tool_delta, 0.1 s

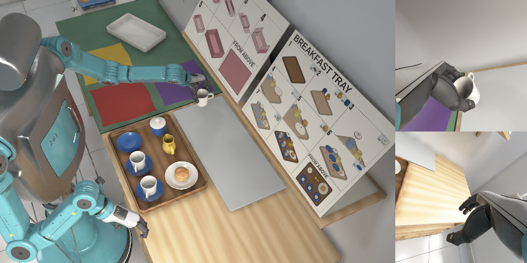R -226 1219 599, 0 100 0, 97 0 -24, 66, tips 15 6 124, 22 87 126, 4 87 126. L 4 1287 1267, 20 98 -8, -55 4 -83, 51, tips 16 -10 125, 21 -77 125, 4 -76 126. Base. Camera 1392, -1 77 64, 100 1 0

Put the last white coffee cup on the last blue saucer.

R500500500500500500501t500500500i500500500m500500500 L490528485495500517485t501482498i500510499m500507498 B500500500
